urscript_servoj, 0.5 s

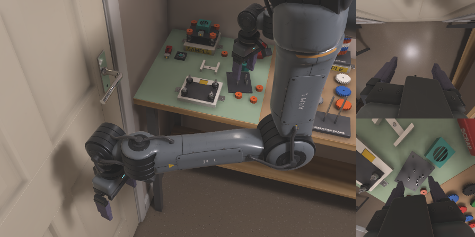R joints -31 0 -2 113 10 -82 10, 245 -248 54, 0 0 -100, -32 -95 0, 65. L joints -10 -6 31 101 -27 -90 -4, 330 380 71, 0 0 -100, 0 -100 0, 94. Torso joints 786. Base. Camera -23 729 852, 33 -61 -72, -88 -47 0
servoj([-0.5391, -0.0061, -0.0308, 1.9776, 0.1804, -1.4382, 0.1725]) # right
rq_move(78) # right
servoj([-0.1678, -0.1011, 0.5345, 1.7673, -0.4679, -1.5716, -0.0753]) # left
rq_move(0) # left
set_torso([0.786])
set_base([0.000, 0.000, 0.0000])

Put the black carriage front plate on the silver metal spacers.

servoj([-0.5323, -0.0103, -0.0268, 1.9452, 0.1757, -1.4121, 0.1686]) # right
